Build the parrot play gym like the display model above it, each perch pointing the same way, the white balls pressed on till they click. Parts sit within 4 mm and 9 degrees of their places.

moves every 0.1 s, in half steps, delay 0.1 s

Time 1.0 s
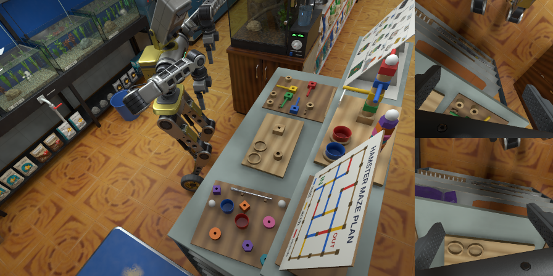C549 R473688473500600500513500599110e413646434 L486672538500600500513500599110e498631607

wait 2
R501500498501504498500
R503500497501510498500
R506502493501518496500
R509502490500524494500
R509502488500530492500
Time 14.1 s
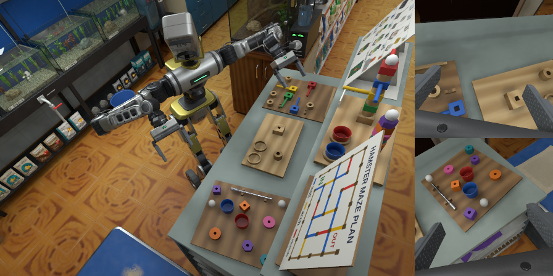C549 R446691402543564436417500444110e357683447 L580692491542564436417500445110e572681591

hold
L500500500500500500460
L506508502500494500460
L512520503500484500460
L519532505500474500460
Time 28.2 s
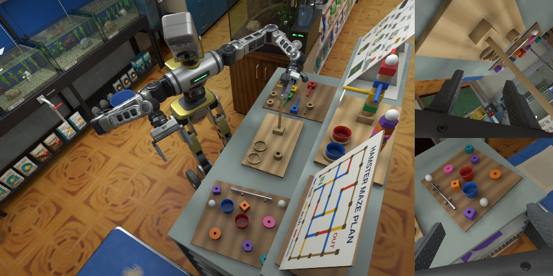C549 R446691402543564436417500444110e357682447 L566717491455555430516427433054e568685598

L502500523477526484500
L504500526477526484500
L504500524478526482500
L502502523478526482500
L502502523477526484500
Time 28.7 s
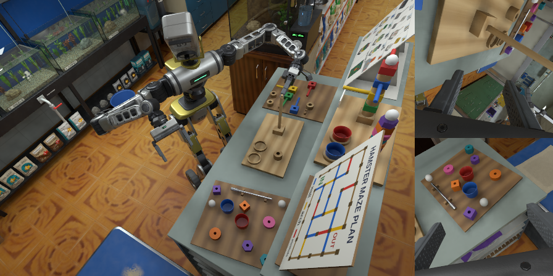C549 R446691402543564436417500444110e357682447 L567716497445548432489415449054e567685600

L502502523479528484500
L504504524480528482500
L502506525478526482500
L502506525477526484500
L504508524477526484500
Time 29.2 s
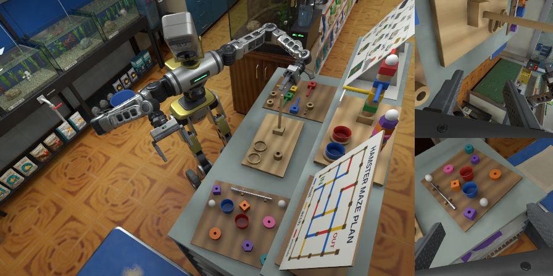C549 R446691402543564436417500444110e357682447 L567717504436544437465410472054e567685600

L502508523479526484500
L502508523480526482500
L502510523478526482500
L502510523477526484500
L504510524477528484500
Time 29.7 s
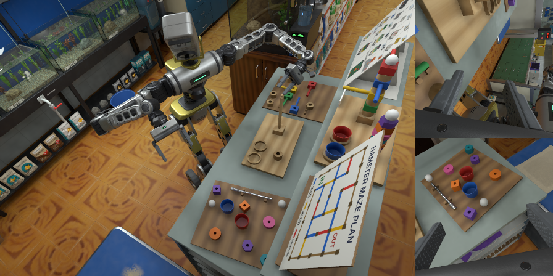C549 R446691402543564436417500444110e357682447 L568719510429543445448415501054e567685599

L504512524479528484500
L504514524480526482500
L502514523478526482500
L502514523477526484500
L504514524479526484500
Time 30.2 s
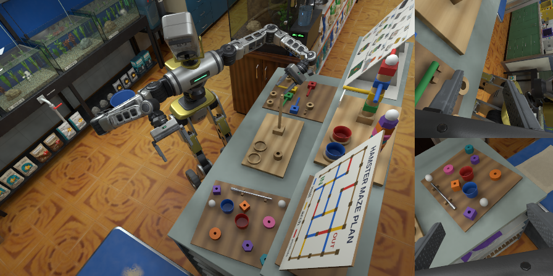C549 R446691402543564436417500444110e357682447 L569723517423544454439427532054e568686598

L504514524479526484500
L504514524478526482500
L504516524478526482500
L504514524477526484500
L505514522479526484500
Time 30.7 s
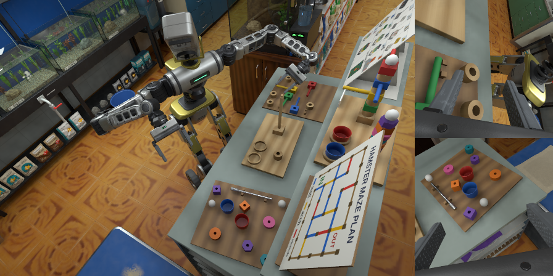C549 R446691402543564436417500444110e357682447 L570727523420549464440446560054e569686597

L505516522479526484500
L507516522478526482500
L506516524478526482500
L506514524479526484500
L504516524479526484500
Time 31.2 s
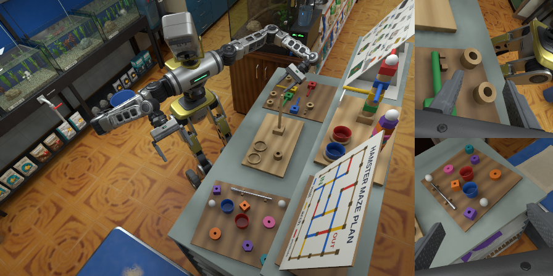C549 R446691402543564436417500444110e357682447 L572731529421555473451470582054e569686597

L505516522478526482500
L507514522478526482500
L507514520479526484500
L506512518483522487500
L503510513488516491500
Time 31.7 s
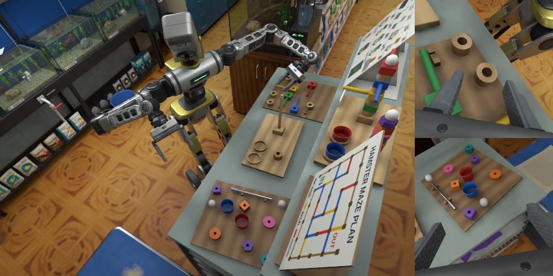C549 R446691402543564436417500444110e357682447 L573735535424562480470494595054e568686599

hold
L499502502
L500500500500500500500
hold
L498502499
L486510496
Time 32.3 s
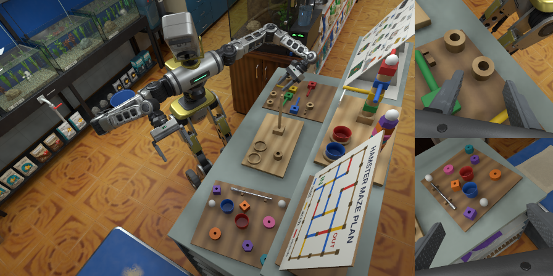C549 R446691402543564436417500444110e357682447 L574736537426564482477500597054e567686599

L473522493
L465530491
L463532490
L465528491
L473522493
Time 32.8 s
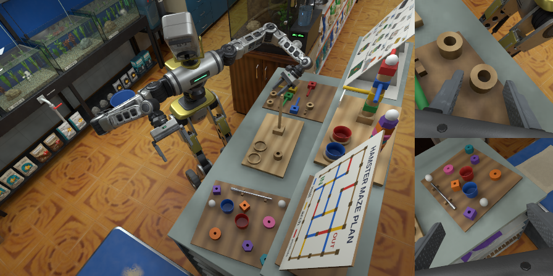C549 R446691402543564436417500444110e357682447 L566743535425564483477500597054e567685600

L485512496
hold
hold
L502500501500500500460
L502500501500500500460
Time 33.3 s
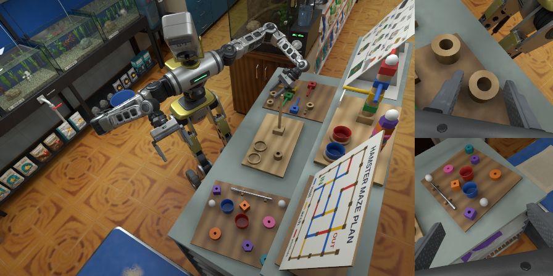C549 R446691402543564436417500444110e357682447 L563745534425564482477500597054e566685600

L500500500500500500460
L500500500500500500490
L500500500500500500490
L500500500500500500490
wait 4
L501476498
L500452494500496500500
L497434470500488500500
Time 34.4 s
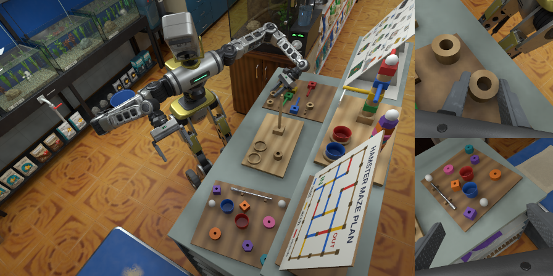C549 R446691402543564436417500444110e357682447 L563743534425564482477500597036e566685601

L493426447500482500500
L493424430500476500500
L493424424498472501500
L493424422498472501500
L496424420500470500500
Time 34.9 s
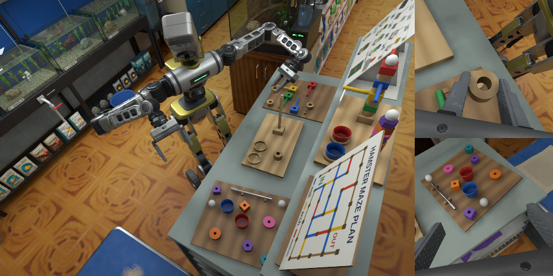C549 R446691402543564436417500444110e357682447 L562724520430565469460500592036e566684600

L496424420500470500500
L496426420499470502500
L495426422499470502500
L495426422500472500500
L495424422500472500500
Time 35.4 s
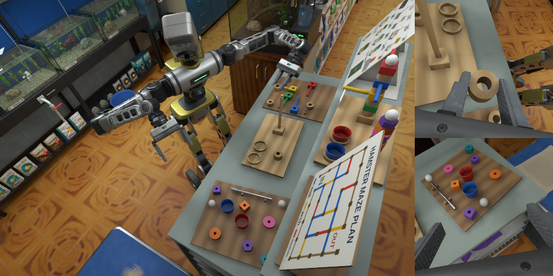C549 R446691402543564436417500444110e357682447 L561704499441564452437500578036e572686592

Re502500501 L496426420500470500500e521488442
L495428422500470500500
L496430429498472499500
L498444444498478499500
L498460460500484500500
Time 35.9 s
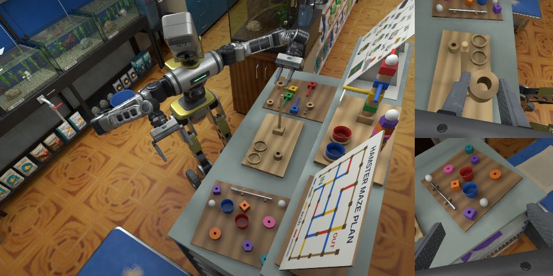C549 R446691402543564436417500444110e357682447 L559684478455565438419500559036e577683575

L499480479499492502500
hold
hold
hold
L500500500
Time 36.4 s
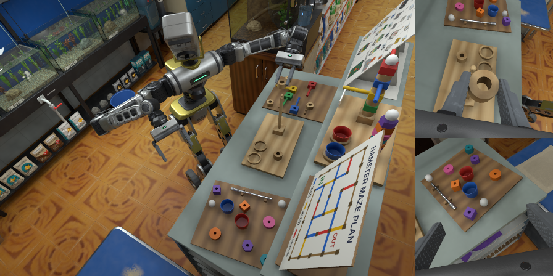C549 R446691402543564436417500444110e357682447 L559678473460564435415500553036e578681570

hold
L499502489
L496504468
L494506453
L492508450501498498500
L495508466
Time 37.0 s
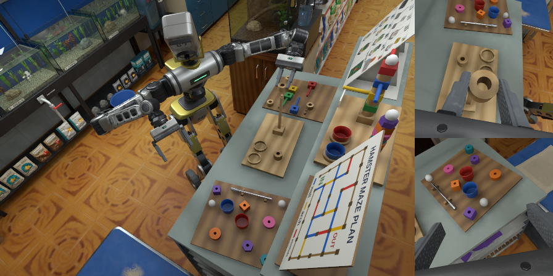C549 R446691402543564436417500444110e357682447 L559679467459564435415500553036e579681565

L498512485500500500500
L501516498
L502518501
L500518500
L500518500
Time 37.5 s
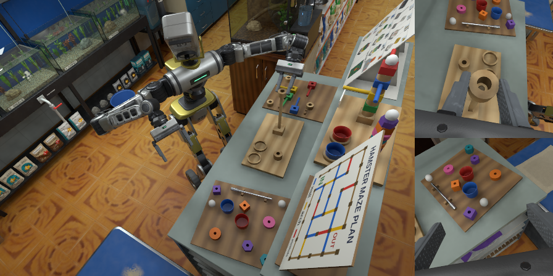C549 R446691402543564436417500444110e357682447 L558683462460564435415500553036e579681562

L500516500
L500516500
L500512500
hold
hold
